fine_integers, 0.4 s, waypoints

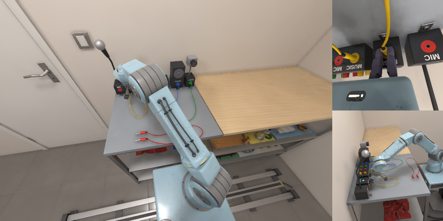R 681 295 49, 46 -1 -89, 1 100 0, 10. Camera 16 170 535, 65 -12 -75, -18 -98 0
68072,29509,4895,163,26616,-75,1049

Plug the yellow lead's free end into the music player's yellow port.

68967,29421,4896,92,26486,-39,0
